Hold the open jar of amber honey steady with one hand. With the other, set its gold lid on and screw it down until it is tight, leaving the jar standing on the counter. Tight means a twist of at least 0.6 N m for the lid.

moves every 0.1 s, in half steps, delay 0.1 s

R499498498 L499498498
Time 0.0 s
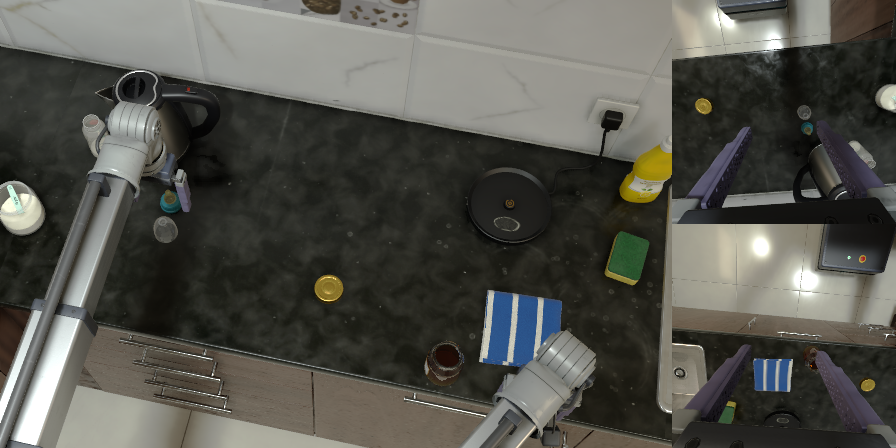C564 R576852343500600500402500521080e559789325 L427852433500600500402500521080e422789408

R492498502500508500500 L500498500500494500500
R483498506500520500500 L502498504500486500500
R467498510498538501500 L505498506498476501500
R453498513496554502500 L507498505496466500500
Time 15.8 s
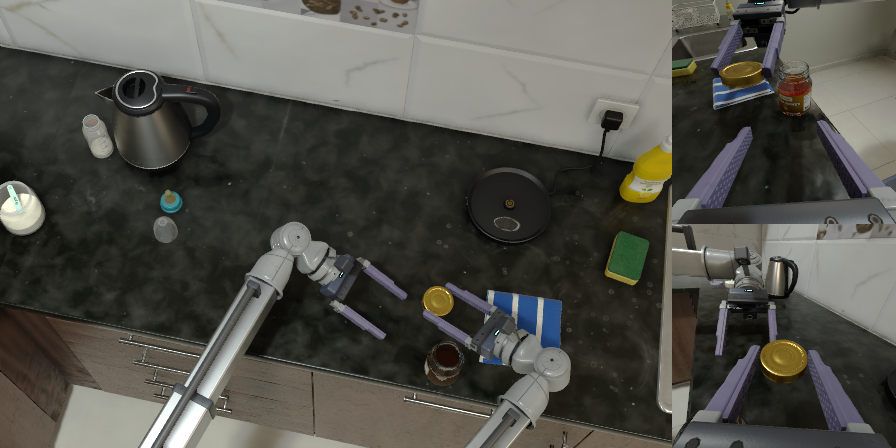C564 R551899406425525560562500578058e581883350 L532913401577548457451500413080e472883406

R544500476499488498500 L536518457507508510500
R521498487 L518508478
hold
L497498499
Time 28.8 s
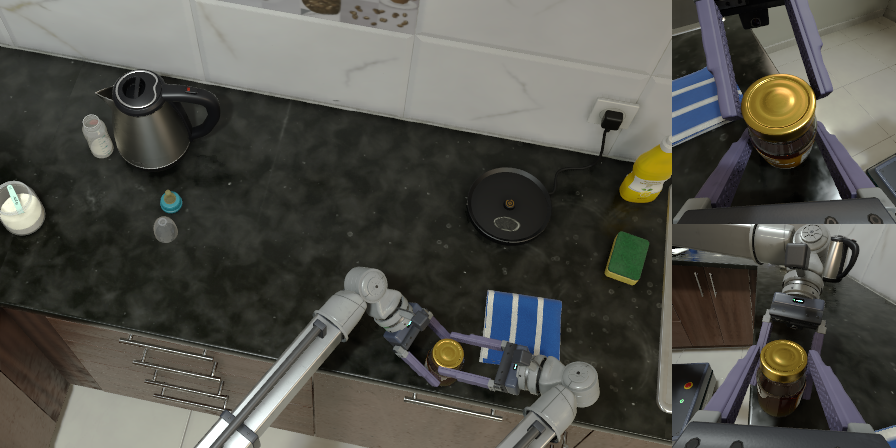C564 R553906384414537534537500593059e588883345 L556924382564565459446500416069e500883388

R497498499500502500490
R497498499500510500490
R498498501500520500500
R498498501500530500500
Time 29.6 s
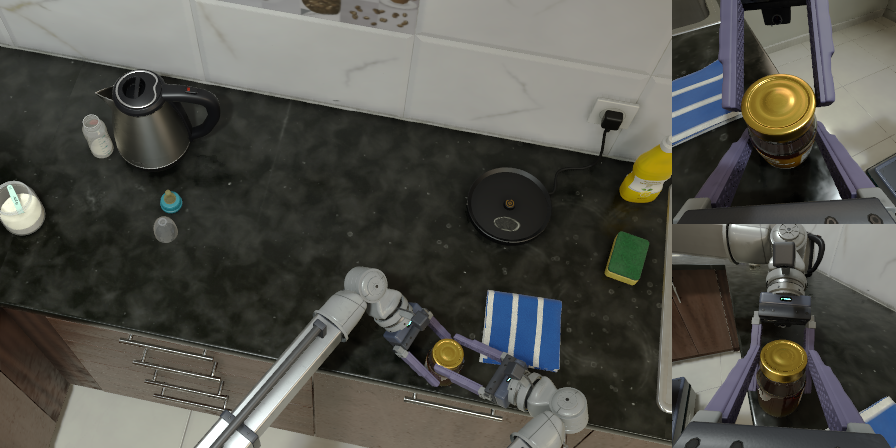C564 R553906384426537556560500580059e581883332 L556924382564565459446500416069e500883389

R498498501500538500500
R498498501500538500500
R498498501500538500500
R498498501500538500500
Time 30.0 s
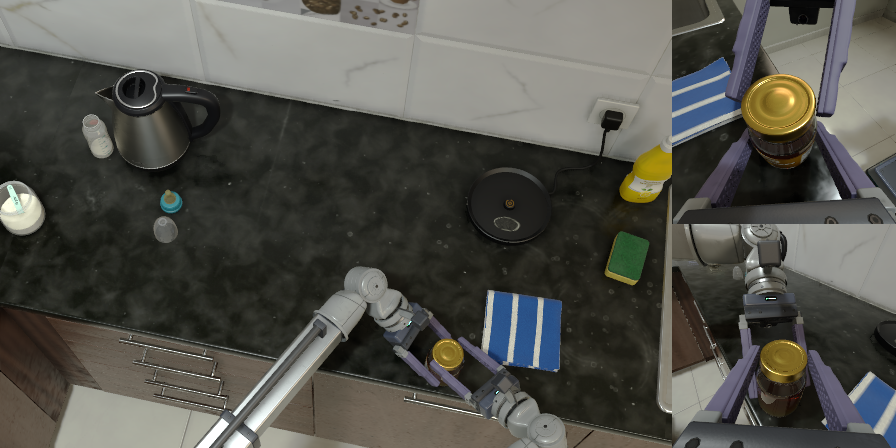C564 R553906384446537575581500558059e567883319 L556924382564565459446500416069e500883389

R498498501498538501500
R500498500498538501500
R500498500500538500500
R500500500500538500500
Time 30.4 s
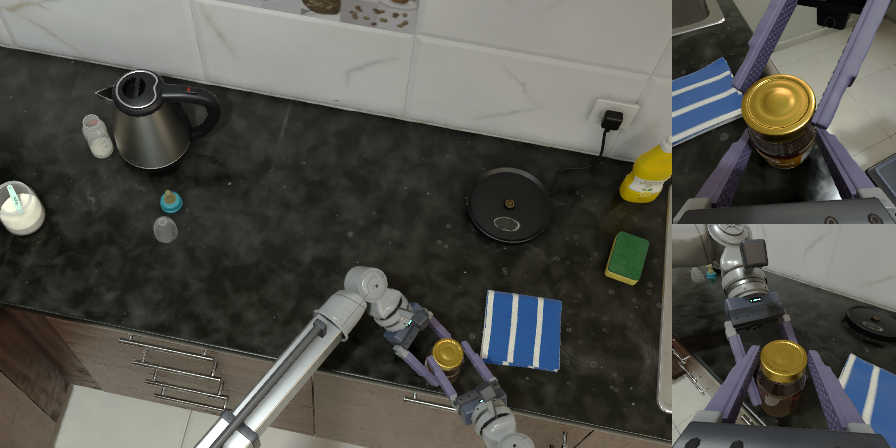C564 R554906385465537586593500538059e557883314 L556924382564565459446500416069e500883389

R500500500500538500500
R499500498498538501500
R499500498498538501500
R499500498498538501500
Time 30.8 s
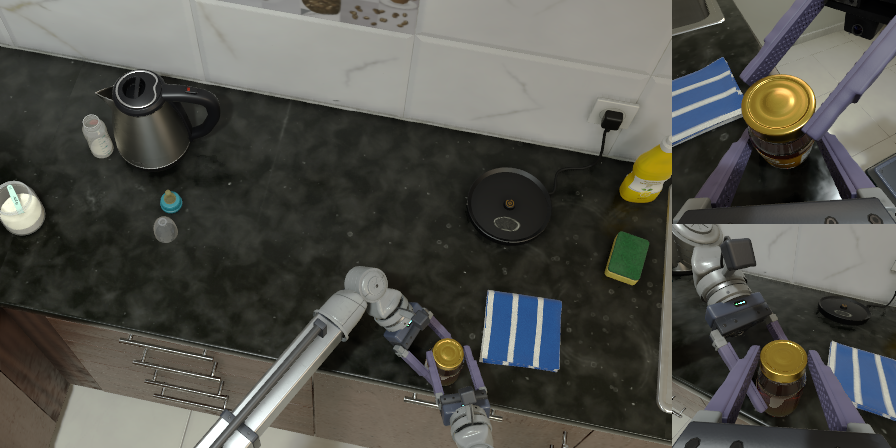C564 R554907385490537592599500511059e543883309 L556924382564565458446500416069e500883389

R500500500498538501500
R500500500498538501500
R500500500498538501500
R499500498498538501500
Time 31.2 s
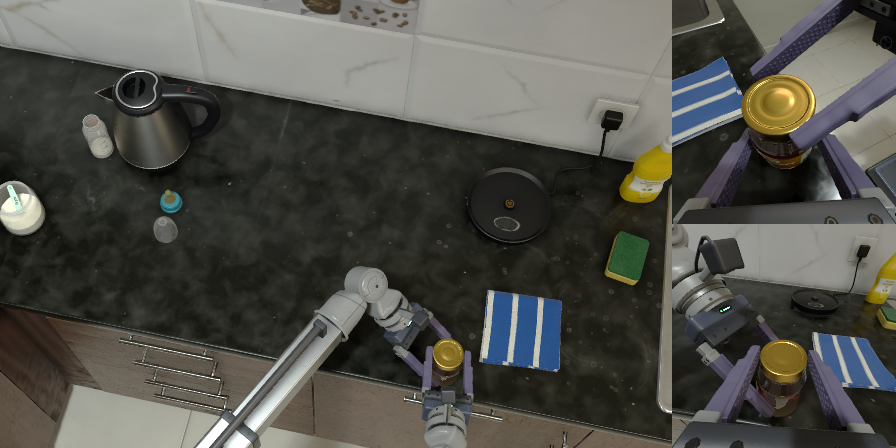C564 R554907385515537591599500484059e529883308 L556924382564565459446500416069e500883389

R499500498498534501500
R499500498498528501500
R498500501498520501500
R498500501500510500500
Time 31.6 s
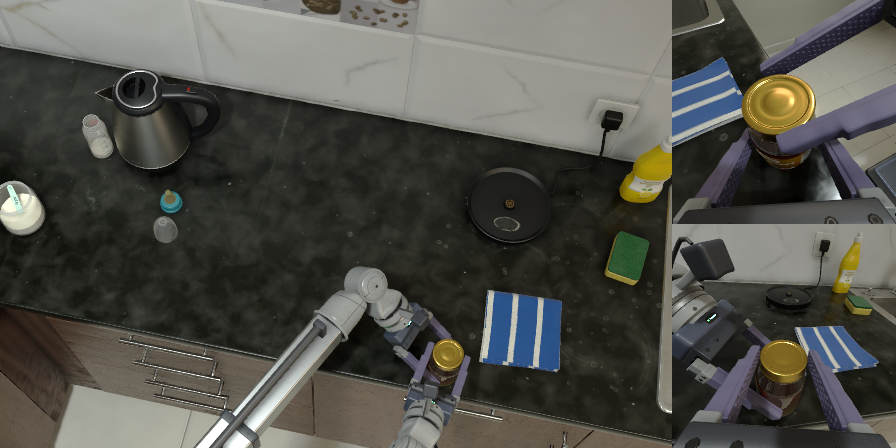C564 R555907384539537584591500458059e517883310 L556924382564565458446500416069e500883389

hold
hold
R497498499500500500512
hold
hold
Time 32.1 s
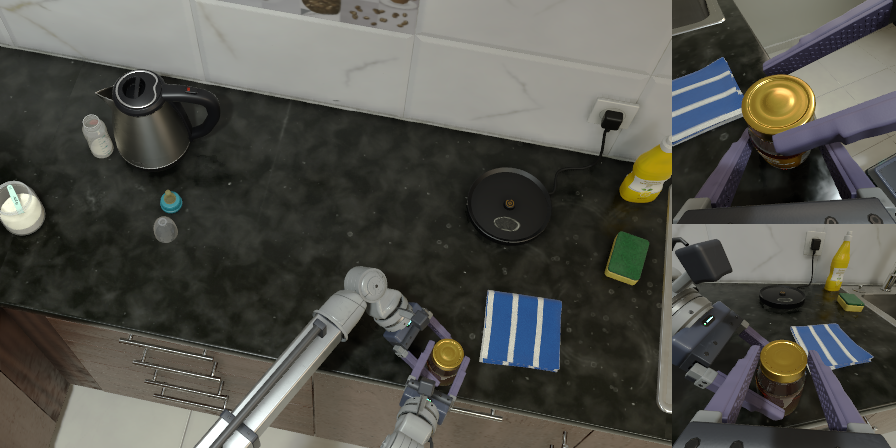C564 R555907384541537583590500456059e517883311 L556924382564565459446500416069e500883389

hold
R499498498
hold
hold
R497498499500496500500
